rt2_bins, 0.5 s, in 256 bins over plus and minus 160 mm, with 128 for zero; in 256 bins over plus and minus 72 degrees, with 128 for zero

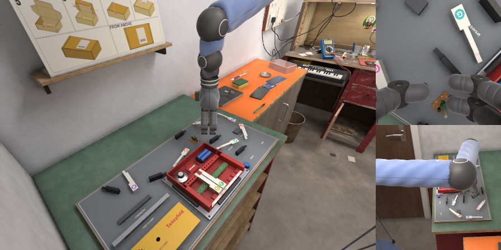R 737 -279 67, -1 3 -100, -20 98 3, 21, tips 0 -23 159, 15 21 161, -15 21 160. Camera 629 293 524, 25 -75 -60, -96 -29 -4

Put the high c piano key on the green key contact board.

0 142 63 116 127 127 153 219 128 128 128 128 128 128 128 128 128
